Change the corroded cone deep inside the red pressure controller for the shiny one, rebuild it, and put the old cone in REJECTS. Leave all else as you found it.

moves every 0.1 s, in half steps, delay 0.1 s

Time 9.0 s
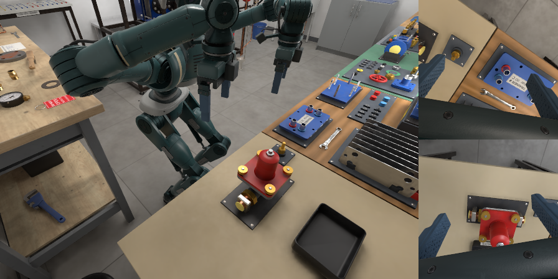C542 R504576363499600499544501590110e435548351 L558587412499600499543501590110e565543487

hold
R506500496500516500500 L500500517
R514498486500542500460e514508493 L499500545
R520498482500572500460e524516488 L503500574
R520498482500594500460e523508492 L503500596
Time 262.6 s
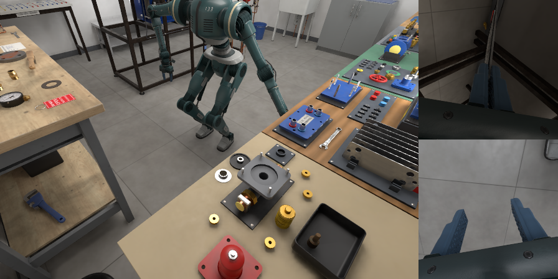C542 R413715672500600500589500454059e402589696 L634725465530563428548425454004e584638546

L500500500e489508500
Le487508499
hold
hold
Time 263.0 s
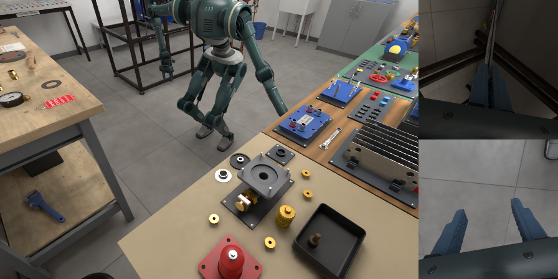C542 R413715672500600500589500454059e402590696 L634725465530562428548425455004e582639546

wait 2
L501498498
L501494496
L503490493496502499500e491504496
L504490491e484506491
L502494494498500499500e482506491
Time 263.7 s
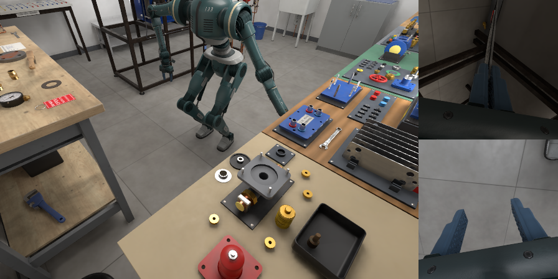C542 R413715672500600500589500454059e402590696 L635724464529562427547424455004e581639546

Le483506493
L500500504
L499506508503498499500e483506493
L499508508e484504491
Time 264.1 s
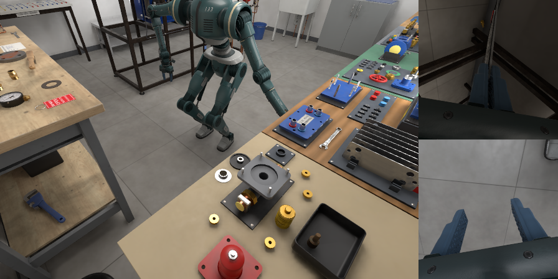C542 R413715672500600500589500454059e402589696 L635723463529561427547424455004e578640544

L495508507502500501500e488504493
Le494504500
hold
L500498500500500500500
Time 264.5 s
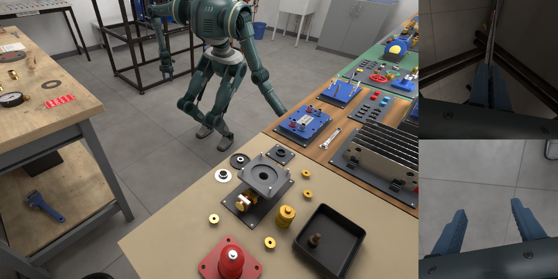C542 R413715672500600500589500454059e402590696 L634725465530562428547425454004e576641543

hold
hold
R500502500 L502500501
R500508500e500506500 L502506501e500506500
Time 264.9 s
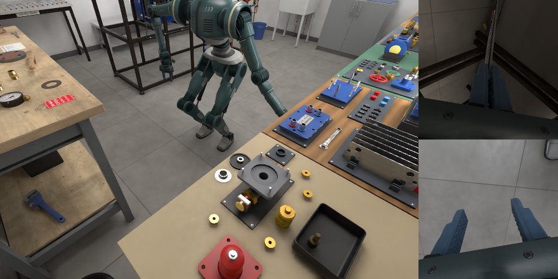C542 R413715672500600500589500454059e402589696 L634724465529563428548425454004e576641543

R500516500e500516500 L500514500e498518499
R500526500e500526500 L498526499e497528501
R500534500e500534500 L500534500e499536502
R500542500e500542500 L502544501e504538495
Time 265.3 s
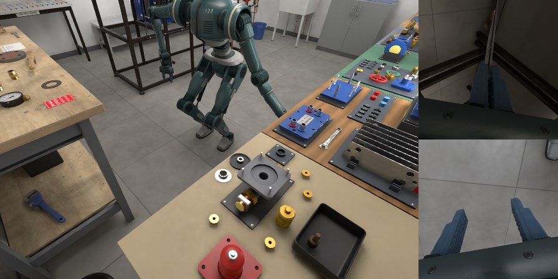C542 R413718672500600500589500454059e402593696 L634728465529563428548425454004e576644543

R500550500e502550501 L500552500e509534484
R500554500e504554501 L501554498e517524474
R500550500e502548501 L501546498e510532487
R500544500e500544500 L501542498e501540496
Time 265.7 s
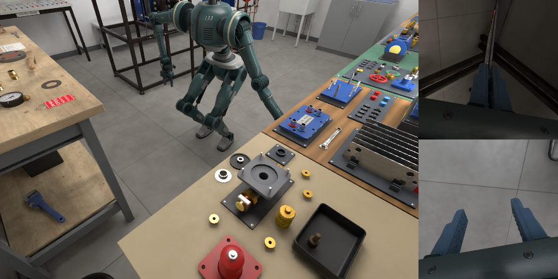C542 R414728672500600499589500454059e402603697 L634738465529563428548425454004e578651540

R498540499e498540499 L500542500e497544501
R500542500e500542500 L500544500e501542498
R500544500e500544500 L500544500e503542499
R502544501e500542500 L500542500e499546504
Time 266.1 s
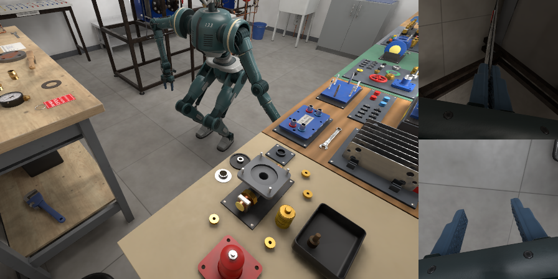C542 R413738672500600499589500454059e402612697 L634747465529563428548425454004e578659539

R500544500e500542500 L502542501e500542500
R500542500e500542500 L500542500e497546503
R500544500e500542500 L501542498e501542498
R500542500e500540500 L499544502e497546503
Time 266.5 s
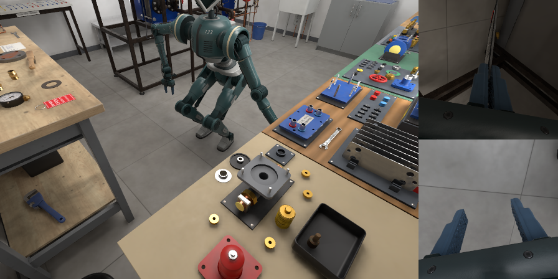C542 R414748672500600500589500454059e402624697 L634757464529563428548425454004e578671539

R500542500e500542500 L500542500e500544500
R500540500e500540500 L500542500e496546505
R499542502e500542500 L501542498e496548505
R500546500e500546500 L500546500e500544500
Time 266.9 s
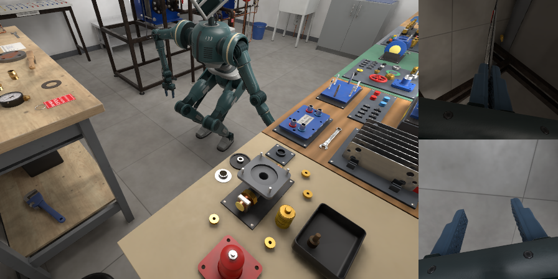C542 R414756672500600500589500454059e402630697 L634765465529563428548425454004e578677539

R498544499e500544500 L500544500e499546502
R498546499e500546500 L500542500e497546501
R500544500e500542500 L500542500e500542500
R501542498e500542500 L500542500e497544501
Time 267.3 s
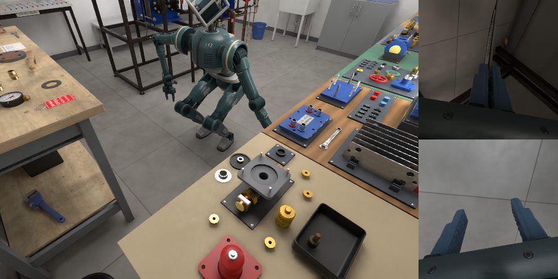C542 R413765673500600500589500454059e402640697 L634775465529563428548425454004e578687539

R502542501e500542500 L502542501e499544502
R499542502e498540499 L500542500e496546505
R498540499e498538499 L500538500e490554513
R500532500e496532499 L500532500e483564526
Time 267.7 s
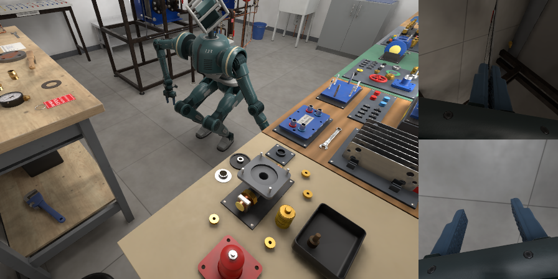C542 R414774672500600499589500454059e402649697 L634784465529563428548425454004e578696539

R500522500e498522499 L500522500e487548521
R500512500 L500512500e495522507
L500502500
hold
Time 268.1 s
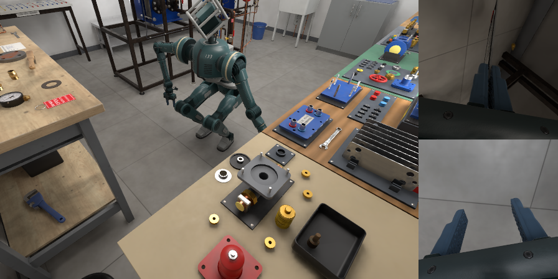C542 R413779672500600500589500454059e401653696 L635789465530563428548425454004e576705543

hold
hold
B500501500
B502503500
B504507499
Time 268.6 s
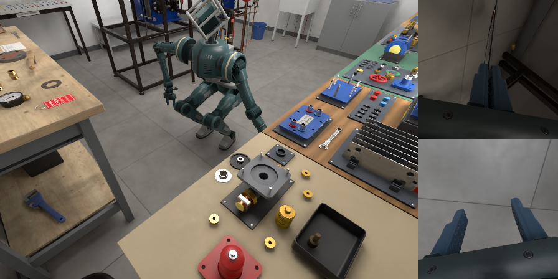C542 R413779672500600500589500454059e402654696 L635789464529563428548425454004e576705543

B506512498
B507516497
B509520497
B511523497
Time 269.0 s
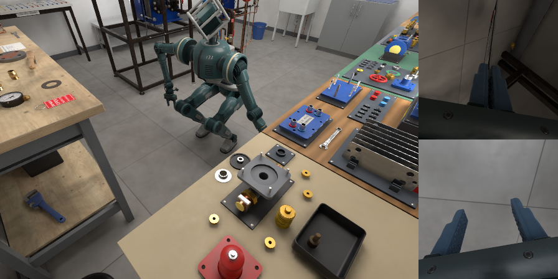C542 R416779668500600500589500454059e404654692 L636789459529563428547425454004e578705538

B513526496
B515529496
B516532495
B517535495
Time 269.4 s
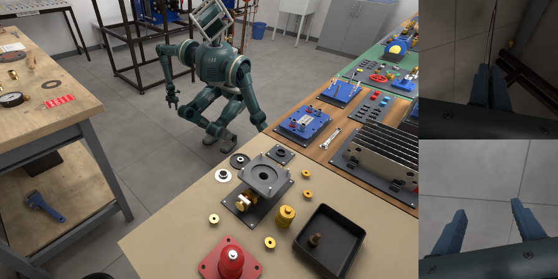C542 R421779658500600500588500453059e409654683 L639789447528563427547425454004e581705526

B517537495
B518538495
B519539494
B520539494
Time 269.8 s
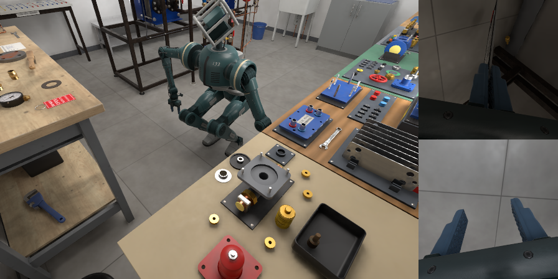C542 R428779644500600500587500452059e417654669 L643789430527563427546425453004e587705509

B519540494
B519539494
B519539494
B519538494
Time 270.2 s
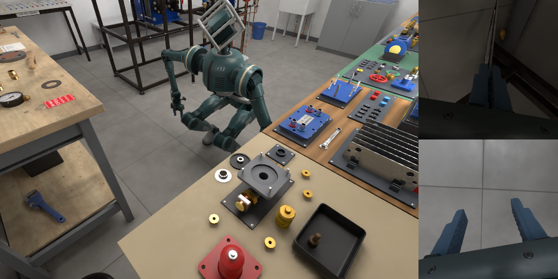C542 R436779629500600500587500450059e425654653 L646789410526563426545425452004e592705491

B517536495
B516534495
B515532495
B515529496
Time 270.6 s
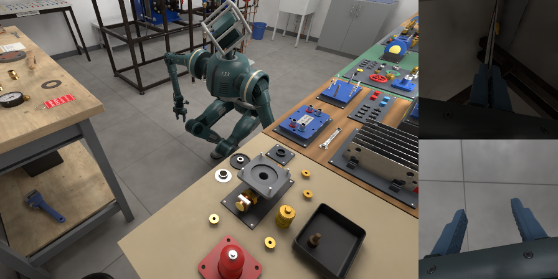C542 R442779614500600500586500449059e432654639 L650789393525563426545425451004e596705474

B513526496
B511523497
B509519497
B507515498
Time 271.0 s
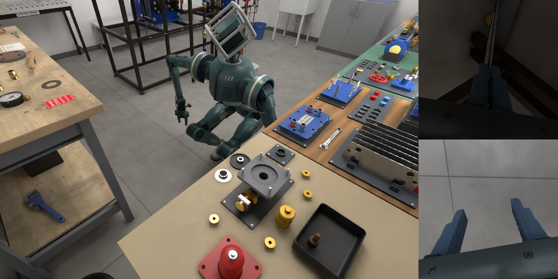C542 R447779603500600500585500448059e437654628 L652789379524563426544425451004e599705461

B505511498
B503507499
hold
hold
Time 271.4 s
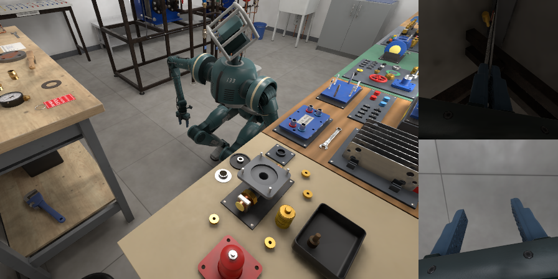C542 R449779599500600500585500447059e440654623 L653789373524563426544425450004e601705456

hold
L500500500
L500504504504504495500
L501512509511508487500
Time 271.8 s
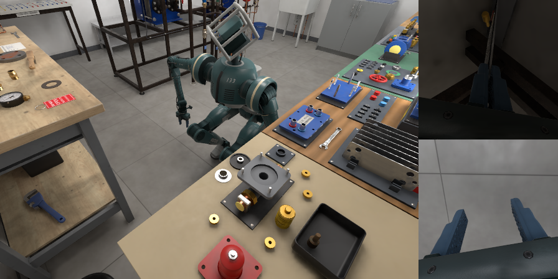C542 R449779598500600500585500447059e440654623 L653789374524563426544425450004e601705456

L500520517520514478500
L502526522525520469500e496500499
L505526526530526462500e496500494
L508524523531530459500e496500494
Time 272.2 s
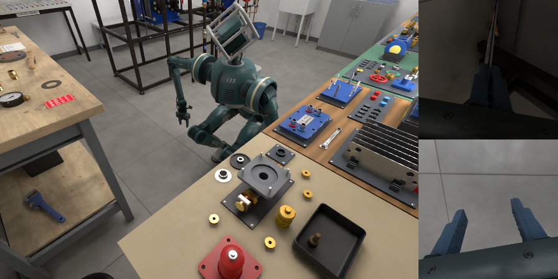C542 R449779598500600500585500447059e440654623 L653793377527569433523428435004e601705456

L513518522531532454500e499502497
L513514520528532455500e498502499
L511508515524530460500e498500499
L509504510520528465500e498500499
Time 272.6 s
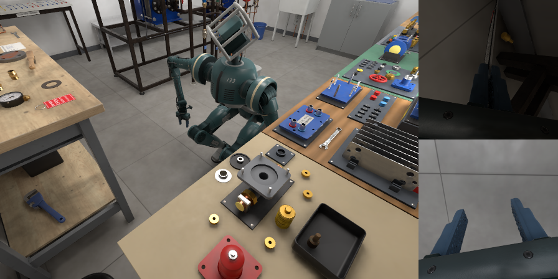C542 R449779598500600500585500447059e440654623 L656797382535573442486443419004e601705455

L507500503515522474500
L506500502509514482500
hold
hold
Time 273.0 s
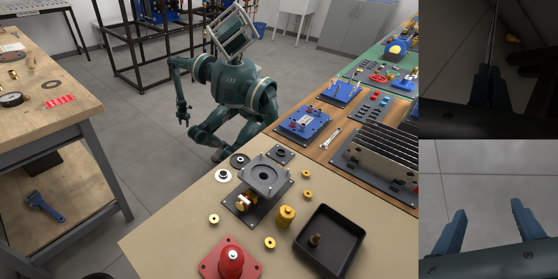C542 R449779598500600500585500447059e440654623 L657797383540573444466455418004e601705455

hold
hold
hold
L501498498
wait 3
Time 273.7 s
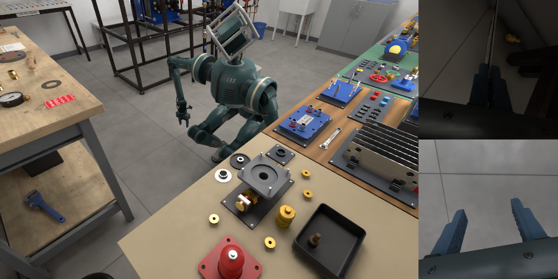C542 R449779598500600500585500447059e440654623 L657797383540573444466455418004e601705454

B502501500
B512505500
B526510499
B537514499
B538515499
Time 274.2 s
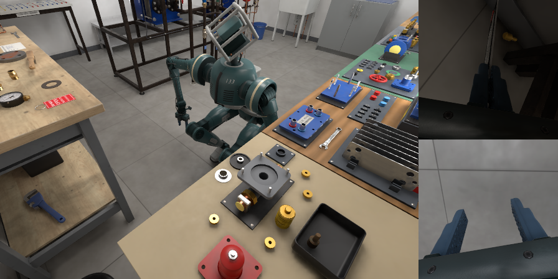C542 R447779594500600499585500447059e438654619 L655797378539573444466455418004e599705450

B528511499
B513505500
hold
hold
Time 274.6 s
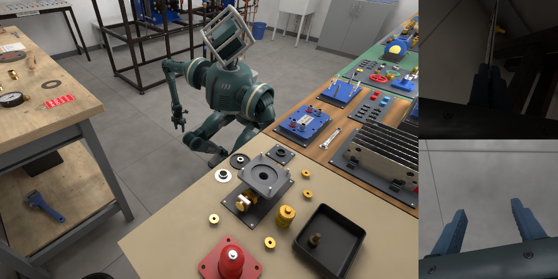C542 R442779582500600500585500447059e432654607 L649797366539573444465455418004e593705438

L500500500
hold
hold
hold
